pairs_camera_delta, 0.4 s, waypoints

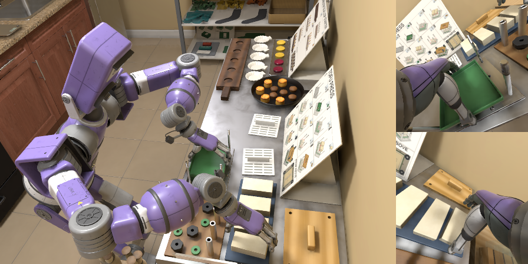R 148 294 973, 10 75 65, 94 15 -31, 96, tips 15 -18 120, 21 111 121, 4 112 122, -12 112 119. L 40 107 1248, 13 75 64, -97 -5 24, 96, tips 15 22 117, 21 -115 118, 4 -118 117, -12 -114 118. Base. Camera 936, -10 -75 -65

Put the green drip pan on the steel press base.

R: position x=+0 y=+0 z=+0 thumb thumb_x=+0 thumb_y=-1 thumb_z=+0 index index_x=+0 index_y=+0 index_z=+0 middle middle_x=+0 middle_y=+0 middle_z=+0 ring ring_x=+0 ring_y=+0 ring_z=+0 | L: position x=+2 y=+3 z=+1 rotation rx=-0.1 ry=+0.1 rz=+0.0 thumb thumb_x=-1 thumb_y=-8 thumb_z=+3 index index_x=+0 index_y=+7 index_z=+3 middle middle_x=+0 middle_y=-1 middle_z=-1 ring ring_x=+0 ring_y=+6 ring_z=+2
